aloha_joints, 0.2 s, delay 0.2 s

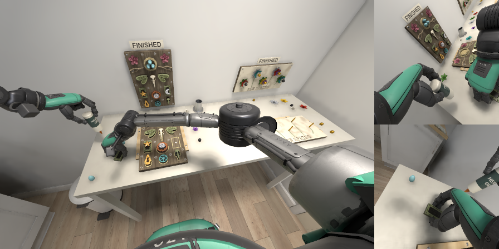R joints 75 1 -93 71 72 -44 3, 451 206 15, -1 0 -100, 34 94 0, 29, tips 15 24 124, 24 68 126, 7 69 125, -9 40 62, -21 39 56. L joints 54 69 -47 99 93 -52 -20, 544 281 161, 14 -11 -98, -75 63 -18, 28, tips 15 -26 124, 24 -68 125, 6 -69 125, -10 -43 56, -22 -42 51. Torso joints 303. Base. Head -12 42. Camera 111 -17 499, 68 -15 -72, -21 -98 1
[0.943, 1.209, -0.817, 1.729, 1.618, -0.905, -0.357, 0.29, 0.015, -0.026, 0.124, 0.024, -0.068, 0.125, 0.006, -0.069, 0.125, -0.010, -0.043, 0.056, -0.022, -0.042, 0.051, 1.311, 0.018, -1.621, 1.247, 1.259, -0.773, 0.053, 0.31, 0.015, 0.024, 0.124, 0.024, 0.068, 0.126, 0.007, 0.069, 0.125, -0.009, 0.040, 0.062, -0.021, 0.039, 0.056, 0.303, 0.000, 0.000, 0.000, -0.210, 0.736]

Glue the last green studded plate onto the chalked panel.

[0.944, 1.209, -0.817, 1.730, 1.617, -0.905, -0.356, 0.13, 0.016, -0.035, 0.122, 0.024, -0.064, 0.124, 0.006, -0.065, 0.124, -0.010, -0.043, 0.055, -0.021, -0.041, 0.052, 1.320, 0.021, -1.616, 1.258, 1.259, -0.784, 0.061, 0.15, 0.015, 0.030, 0.123, 0.024, 0.066, 0.126, 0.007, 0.066, 0.124, -0.010, 0.041, 0.060, -0.021, 0.040, 0.055, 0.303, 0.000, 0.000, 0.000, -0.210, 0.734]
